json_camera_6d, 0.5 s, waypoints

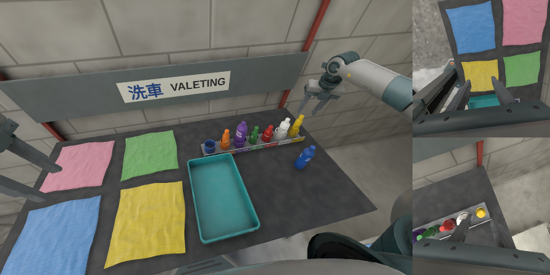R 495 -131 783, 6 49 87, 96 21 -19, 56. L -369 103 368, 14 64 76, -21 -73 65, 61. Base. Head -12 48. Camera 686, 0 -67 -74
{"right": {"position": [0.495, -0.131, 0.783], "rotation": [0.276, -0.845, 0.458, 0.959, 0.212, -0.187], "gripper": 0.056}, "left": {"position": [-0.369, 0.103, 0.368], "rotation": [-0.967, 0.252, -0.035, -0.213, -0.728, 0.651], "gripper": 0.061}, "base": [0.000, 0.000, 0.000], "head": [-0.209, 0.837]}

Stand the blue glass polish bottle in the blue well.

{"right": {"position": [0.464, 0.005, 0.662], "rotation": [0.267, -0.641, 0.720, 0.963, 0.199, -0.180], "gripper": 0.056}, "left": {"position": [-0.369, 0.103, 0.367], "rotation": [-0.967, 0.252, -0.035, -0.213, -0.728, 0.651], "gripper": 0.061}, "base": [0.000, 0.000, 0.000], "head": [-0.209, 0.836]}
